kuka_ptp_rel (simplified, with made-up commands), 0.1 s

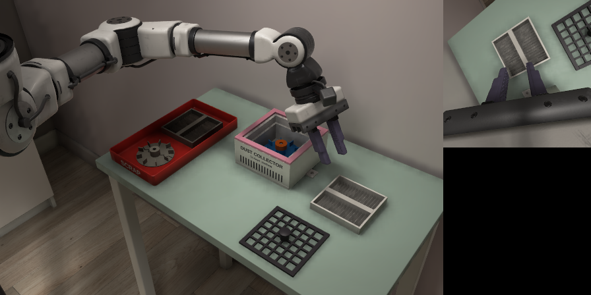R joints -35 84 87 98 86 67 38, 763 -235 107, 6 -48 -88, -98 13 -14, 32. Torso joints 617. Base. Camera 169 -662 674, 48 63 -61, 78 -63 -5

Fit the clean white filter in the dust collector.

PTP_REL {A1 0.38, A2 -1.34, A3 -0.18, A4 -0.40, A5 -0.14, A6 -1.58, A7 -2.62}
